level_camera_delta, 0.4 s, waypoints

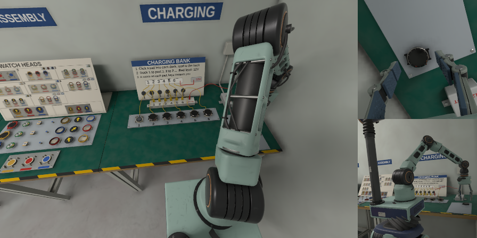R 417 589 490, 1 100 0, -100 1 6, 71. Base. Camera 651, 0 79 61, 100 0 0

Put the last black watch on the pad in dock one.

R499533504500500500496 B500500500
